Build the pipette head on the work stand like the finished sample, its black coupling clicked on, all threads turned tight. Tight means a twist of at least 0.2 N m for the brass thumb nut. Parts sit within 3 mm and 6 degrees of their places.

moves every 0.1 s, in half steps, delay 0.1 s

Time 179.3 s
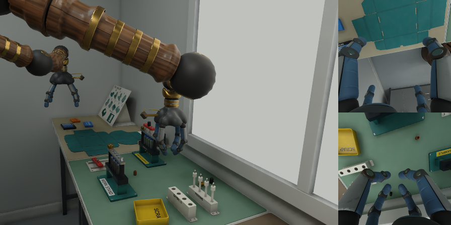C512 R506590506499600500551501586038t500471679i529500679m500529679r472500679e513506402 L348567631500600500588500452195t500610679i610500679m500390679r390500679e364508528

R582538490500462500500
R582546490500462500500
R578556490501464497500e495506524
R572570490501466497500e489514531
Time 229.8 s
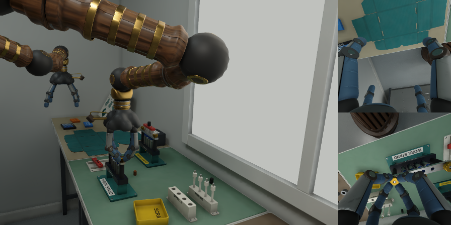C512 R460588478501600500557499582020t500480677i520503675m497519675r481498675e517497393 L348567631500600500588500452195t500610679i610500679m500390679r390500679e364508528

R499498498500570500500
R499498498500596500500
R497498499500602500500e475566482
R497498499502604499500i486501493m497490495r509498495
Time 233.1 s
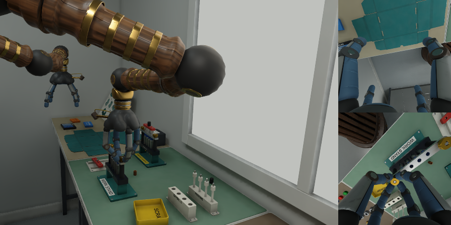C512 R460588478500600500594500534019t500480679i519494679m506519678r482506678e513509388 L348567631500600500588500452195t500610679i610500679m500390679r390500679e364508528

R499498498500606500500t500513493i482512490m489483491r516487491e468566485
R499498498502606499500t500514492i481513489m489483490r517486490
R498498496499606498500i483515490m487484491r517484490e459570491
R497498497499576498500m485486491r518481489
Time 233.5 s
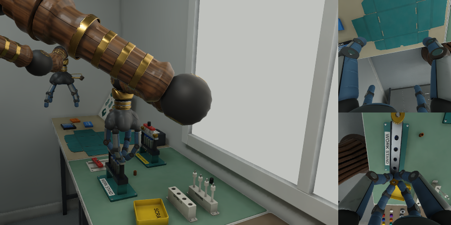C512 R461588478500600500590500456018t500479679i518497678m507516677r482509678e505524384 L348567631500600500588500452195t500610679i610500679m500390679r390500679e364508528

R494498496500532500500t501515492m487487493
R492498497500508500500t501516491i486504492m488489493
Rt501517491i490497495
Rt501516492i492496496m496490495r517489491
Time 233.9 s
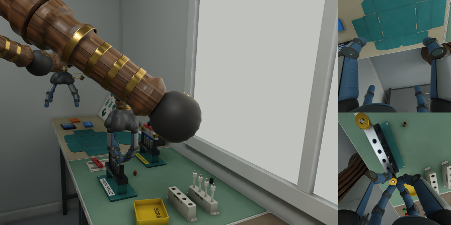C512 R461588478500600500576500436019t500477680i515508676m501516677r482506678e503527383 L348567631500600500588500452195t500610679i610500679m500390679r390500679e364508528

Rt500507497i496498498m500495498r507496497
Rt500499500i499500499m504500500r500501500
Ri500500499m504501500r499501500
Rt500498499i501500499m503501499r498500499
Rt500498499i501500499m502502499r497499499
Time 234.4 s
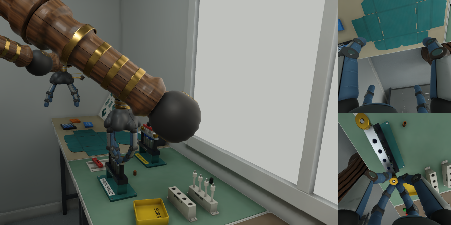C512 R461587478500600500576500435023t500476680i517508677m500518678r481508678e503527383 L348567631500600500588500452195t500610679i610500679m500390679r390500679e364508528

Rt500496500i503499500m501503500r496499500
Rt500498500i507495501m500506501r494496501
Ri509495502m499508501r495495501
Ri507493502m499505501r496495501
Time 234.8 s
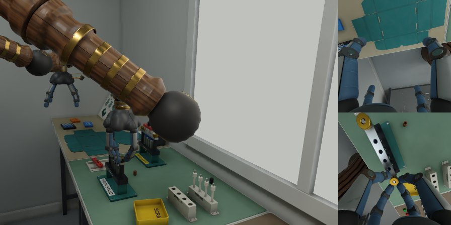C512 R461588478500600500576500435029t500473680i520507677m501521677r477506678e503527383 L348567631500600500588500452195t500610679i610500679m500390679r390500679e363508528

Rr498497501
R497486499i501497501
R500470500t500501499r500499500
R509464501500492500500r500499500e516476508
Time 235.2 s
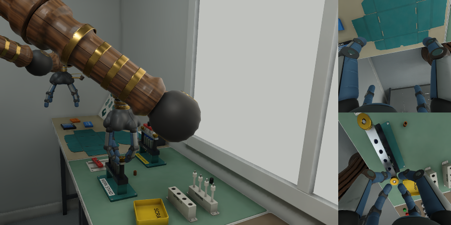C512 R461586478500600500576500436034t500473679i527500679m500527678r473501679e503526384 L348567631500600500588500452195t500610679i610500679m500390679r390500679e364508528

R522468500500484500500
R530472499500480500500
R530476501500478500500
R523492499500484500500
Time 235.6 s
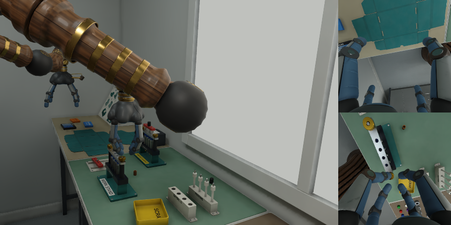C512 R465580478500600500583500444033t500474679i527500679m500526678r474500679e507521383 L348567631500600500588500452195t500610679i610500679m500390679r390500679e364508528

R513512499500492500500
R502516499499496498500
hold
hold
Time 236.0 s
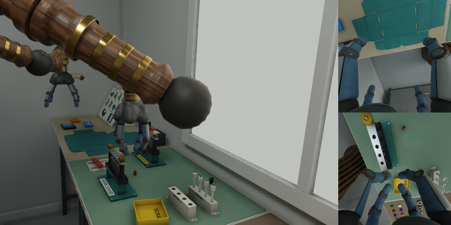C512 R469581479500600500587500451033t500474679i527500679m500526678r474500679e508519382 L348567631500600500588500452195t500610679i610500679m500390679r390500679e364508528

hold
Rt500493503i510500503m500507503r490500504
Rt500470508i532500508m500530508r468500508
Rt500446507i576500502m500559506r424500502
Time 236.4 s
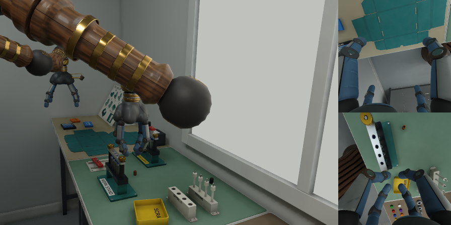C512 R469581479501600500587499451051t500464682i537500683m501535682r463500683e508519382 L348567631500600500588500452195t500610679i610500679m500390679r390500679e364508528

Rt500434499i596500485m499571498r404500485
Rt500448494i586500471m499556493r413500471
Rt500467492
Rt500484495i522500485m500513496
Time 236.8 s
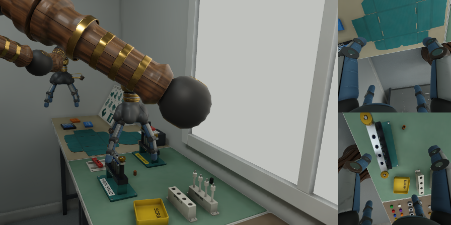C512 R469581479501600500587499451184t500399682i632500668m500602682r368500669e508519382 L348567631500600500588500452195t500610679i610500679m500390679r390500679e364508528

Rt500493498i508500493r492500493
Rt500498499
Rt500504500m500500499
R502496499500498500500t500512500m500494499
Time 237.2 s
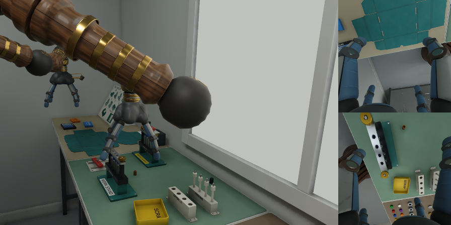C512 R469581479501600500587499451196t500389679i645500658m500609679r354500658e508519382 L348567631500600500588500452195t500610679i610500679m500390679r390500679e364508528

R508494499500494500500t500513500m500488500
R511492500500492500500t500511500m500488500
R511490500500490500500t500507500m500488500
R515492500500488500500t500506500m500489500e512480502
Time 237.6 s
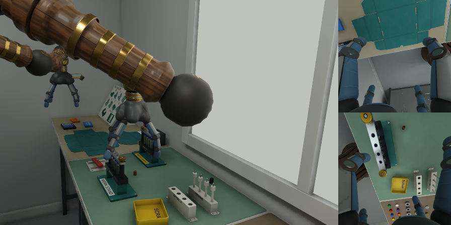C512 R471580479500600500589499455174t500403679i646500657m500597679r354500657e508518382 L348567631500600500588500452195t500610679i610500679m500390679r390500679e364508528

R520494501502486499500t500505500m500489500
R522496500502484499500t500506500m500488500
R523496499500484500500t500507500m500488500
R526496500500484500500t500508500m500488500
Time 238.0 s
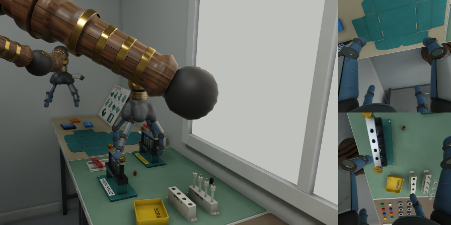C512 R476579479501600500594500466153t500411679i646500657m500583679r354500657e510514381 L348567631500600500588500452195t500610679i610500679m500390679r390500679e364508528

R524498501500484500500t500508500m500488500
R523498499500484500500t500508500m500488500
R524498501500482500500t500508500m500488500
R524498501500482500500t500508500m500488500
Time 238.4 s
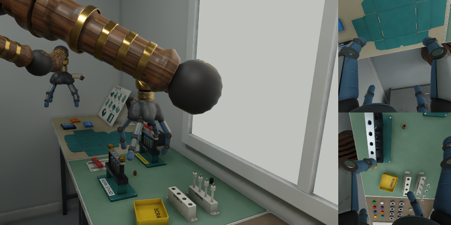C512 R482579479500600500598500478129t500421679i646500657m500569679r354500657e512511379 L348567631500600500588500452195t500610679i610500679m500390679r390500679e364508528

R522498500500484500500t500508500m500488500e509480505
R523498499500484500500t500509500m500488500
R524498501501484497500t500511500m500488500
R524500501502484499500t500512500m500488500
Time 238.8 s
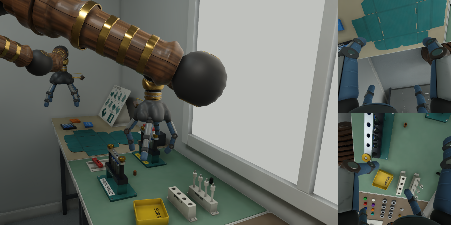C512 R488579480500600500600500491104t500431679i646500657m500555679r354500657e514507379 L348567631500600500588500452195t500610679i610500679m500390679r390500679e364507528

R523500499500482500500t500512500m500488500
R523500499500482500500t500512500m500487500
R524500501500484500500t500512500m500487500
R524500501499484498500t500512500m500487500
